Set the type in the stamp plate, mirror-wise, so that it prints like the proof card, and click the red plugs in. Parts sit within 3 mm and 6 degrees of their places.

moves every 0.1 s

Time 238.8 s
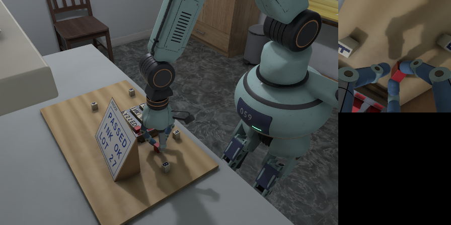C539 R495645396500600501430501429017t500485644i516507645m484506645e534507414

hold
hold
Rt500501500
hold
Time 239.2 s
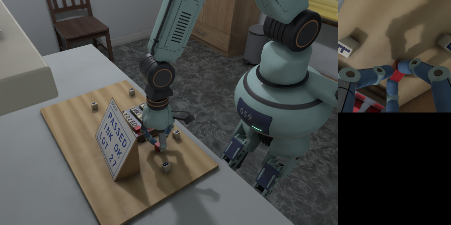C539 R495645396500600501430501429013t500489643i516505645m485505645e534507414

hold
hold
R500499500499500500500
R500496500499501501500
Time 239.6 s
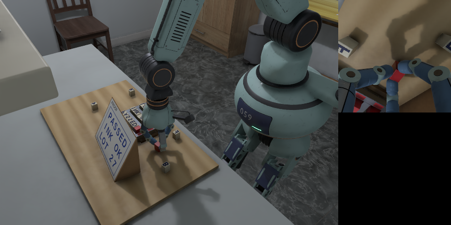C539 R495645396500600500429500429013t500489643i516505645m485505645e534507414

R500491503500506501500
R500486506500513500500
R499485511500523500500
R499488515501531501500
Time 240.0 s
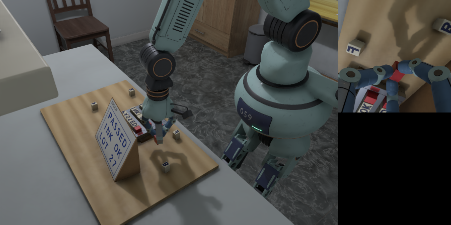C539 R495639399499600500413499450013t500489643i516505645m485505645e537503417

R500490519501538501500
R500491521501543501500
R499492522501544501500
R499493523501546502500
